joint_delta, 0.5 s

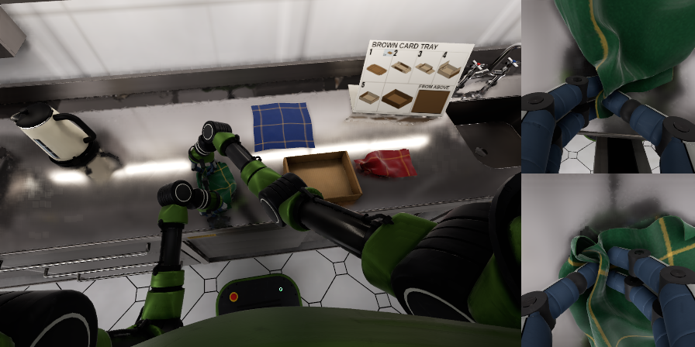R joints -28 37 46 41 -68 104, 594 136 19, 0 3 -100, 5 -100 -3, 2, tips 0 -13 146, 12 8 148, -12 4 147. L joints -7 -11 111 39 -89 98, 414 112 28, 10 0 -99, 0 -100 0, 0, tips 0 4 142, 12 -6 145, -12 -5 147. Torso joints 760. Base. Camera 97 -9 848, 48 -7 -88, -15 -99 0

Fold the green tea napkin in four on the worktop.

R499502488501505496498t500531481i500475486m500477486 L500500500500499500500t500479486i500518490m500523487 B500500500
